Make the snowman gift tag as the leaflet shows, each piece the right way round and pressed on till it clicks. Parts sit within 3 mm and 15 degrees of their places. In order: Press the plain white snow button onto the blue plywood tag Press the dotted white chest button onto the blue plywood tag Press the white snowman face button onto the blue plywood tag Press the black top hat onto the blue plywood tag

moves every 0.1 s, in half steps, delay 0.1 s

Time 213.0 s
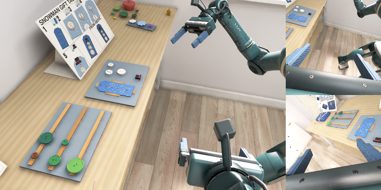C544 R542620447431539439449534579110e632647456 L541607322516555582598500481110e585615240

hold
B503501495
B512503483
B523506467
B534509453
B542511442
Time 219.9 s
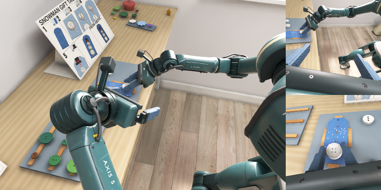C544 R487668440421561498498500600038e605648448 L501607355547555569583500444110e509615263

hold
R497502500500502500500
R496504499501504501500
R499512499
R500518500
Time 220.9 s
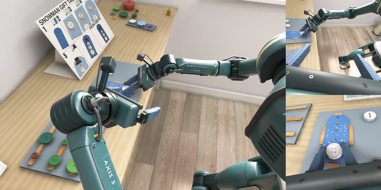C544 R487671440420560500499500600038e605650447 L501607355547556569583500444110e509616263

hold
hold
hold
R500502500
R500504500500500500514
R500504500500500500512
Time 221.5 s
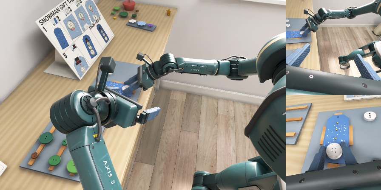C544 R487671440420560499499500600038e605649447 L501607355547556569583500444110e509615263

hold
hold
hold
hold
R500486500
R497474503
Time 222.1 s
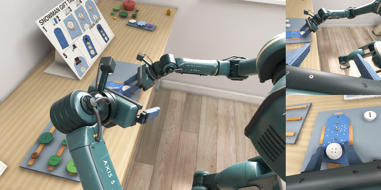C544 R487671440420561499499500600050e605649447 L501607355547556569583500444110e509615263

R484470521500502500500
R472474540500502500492
R460482554500504500500
R455490562
R449498568499504501500
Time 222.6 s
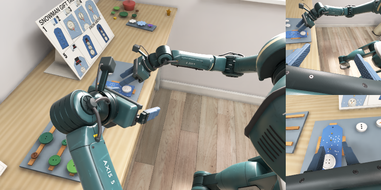C544 R480665449420561501502500600042e596645449 L501607355547556569583500444110e509615263

R446500571499506501500
R453502564501506501500
R460504554501504501500
R469510542500504500500
R474510534
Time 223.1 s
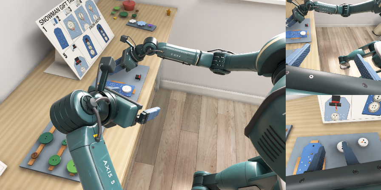C544 R467665466420560504505501600042e583642447 L501607355547556569583500444110e509615263

R486508520
hold
R500500500
hold
R500502500
R501514499501502501500
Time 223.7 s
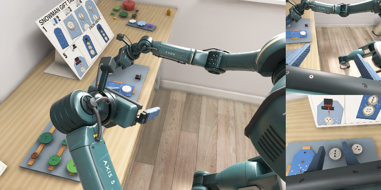C544 R465667470420560505506501600042e581641447 L501607355547556569583500444110e509615263

R501526499501504501500
R501526499
R500520500
R500510500
hold
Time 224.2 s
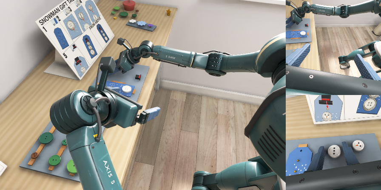C544 R465672470420560506508500600042e581643445 L501607355547556569583500444110e509615263

hold
R501500501500500500477
hold
hold
hold
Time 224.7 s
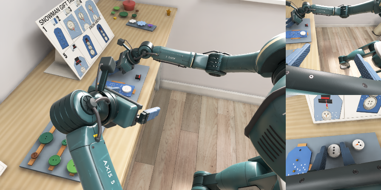C544 R465672470420560506508500600031e582643445 L501607355547556569583500444110e509615263

hold
hold
R500488500
R501476496
R510470476
R521472453500498500500
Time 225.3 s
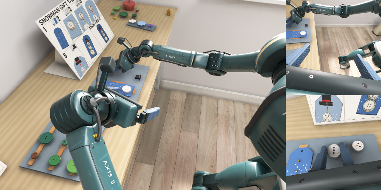C544 R465670469420560507508500600031e582642446 L501607355547556569583500444110e509615263

R530482434500496500500
R536490422
R537498421500496500500e537526492
R534504429
R526512443
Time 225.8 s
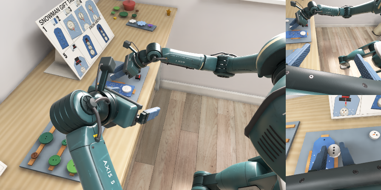C544 R474665450420559505505499600031e593648446 L501607355547555569583500444110e509616263

R518516456499498501500
R510512476
hold
R500500500
hold
hold
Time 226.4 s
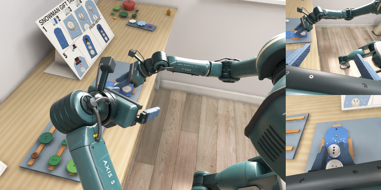C544 R478668442419559504505500600031e596650444 L501607355547556569583500444110e509615263

R500504500501498499500
R500508500
R500512500500498500500
R500518500
R501520501
R501516499
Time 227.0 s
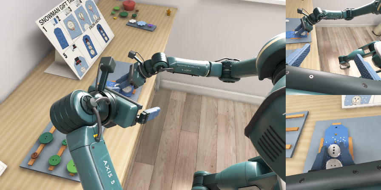C544 R478670442419559503503500600031e597651444 L501607355547556569583500444110e509615263

R500506500
R500498500
R500496500
hold
hold
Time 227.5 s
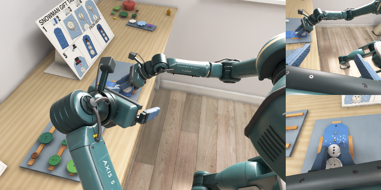C544 R478671442420559503503499600031e597651444 L501607355547556569583500444110e509616263

hold
R500500500
R500504500500500500514
R500504500500500500512
hold
hold
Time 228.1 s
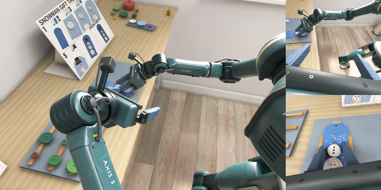C544 R478671442419559503503499600043e597651444 L501607355547556569583500444110e509615263

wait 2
R500488500
R499474504500502500500
R494470520500516500500
R490478535500530500494
R486486542500536500500
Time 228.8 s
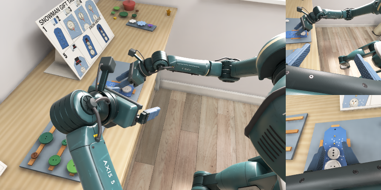C544 R478667444420559507508499600043e595650444 L501607355547556569583500444110e509615263

R486492545500538500500
R489496542500536500500e470504484
R489496537500532500500e476470521
R487498535500532500500e476424561
R490500541500532500500e472402568
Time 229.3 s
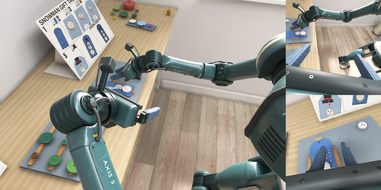C544 R474664456427559534543500590037e586645446 L501607355547556569583500444110e509615263

R494502545499534499500e466412548
R493502547499536499500e456432524
R490502547500538500500e452450506
R489500545500538500500e449464491
R487500544500538500500e449476480
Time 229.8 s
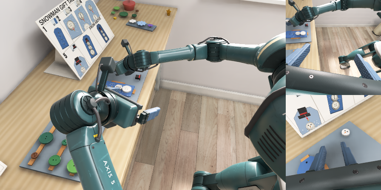C544 R471665469443559557571500571037e575627452 L501607355547556569583500444110e509615263

R487500544500538500500e448482473
R487502544500536500500e445486467
R489504542499536499500e442482462
R489506542499536499500e435476455
R489508540500534500500e432476446
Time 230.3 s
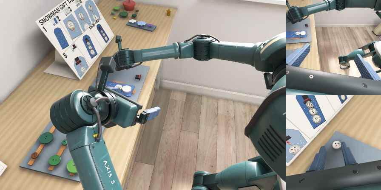C544 R468665480464560571589501545037e562623445 L501607355547556569583500444110e509615263

R490508535501530501500e432478438
R494504520501518501500e456484456
R497500506
hold
hold
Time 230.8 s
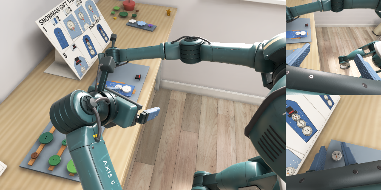C544 R466666487480560578597501525037e550618433 L501607355547556569583500444110e509615263

R504512493500500497500
R509524489e500504500
R506528492e497502497
R503524497
R500514497500500500500
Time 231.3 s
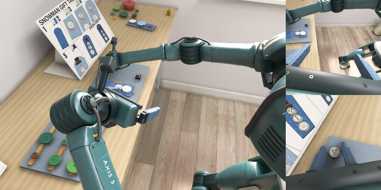C544 R467671486481560578597500524037e550619433 L501607355547556569583500444110e509615263

R500504500
hold
R500500500500500500477
hold
hold
hold
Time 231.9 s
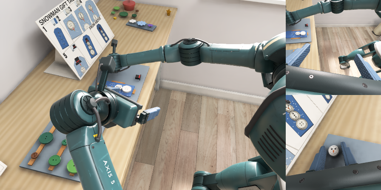C544 R467672486481560578597500524034e549620432 L501607355547556569583500444110e509615263

hold
hold
hold
hold
R500488500
R499476499500498500500
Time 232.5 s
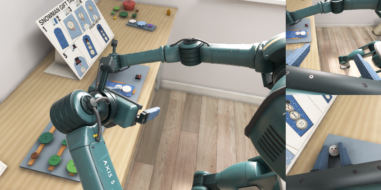C544 R467672485481560578597500524025e550619433 L501607355547556569583500444110e509615263

R499474484500486500500e527480544
R503478469500472500500
R507486462499466499500
R504490459499464499500
R503496458500464500500
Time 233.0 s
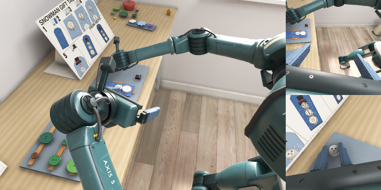C544 R467666479465560572590499544025e558616444 L501607355547555569583500444110e509615263

R506498458500464500500
R504498459499462499500
R503498458499462499500
R503500458499464501500
R504500459499464501500
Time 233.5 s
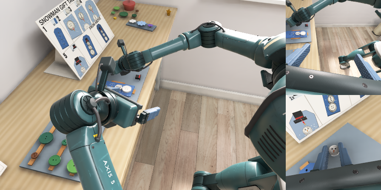C544 R469665466440559554567499575025e572614455 L501607355547555569583500444110e509615263

R504502459500464500500
R504502459500464500500
R503502458499464499500
R504502459497464500500
R504502459499464501500e521484513
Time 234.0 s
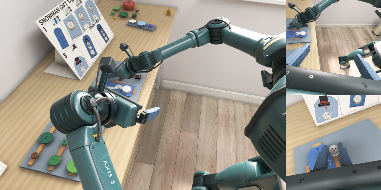C544 R470665454426560530537499593025e579612459 L501607355547555569583500444110e509615263

R504506459500464500500
R503508460500464500500
R504512462500468500500
R503508477500480500500
hold
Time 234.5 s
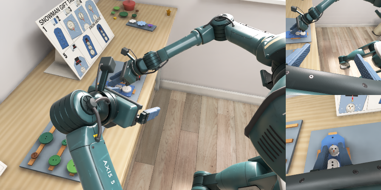C544 R471668444420559508509499600025e582610461 L501607355547556569583500444110e509615263

hold
R497502497
R497506494500498500500
R499512496
R500520500
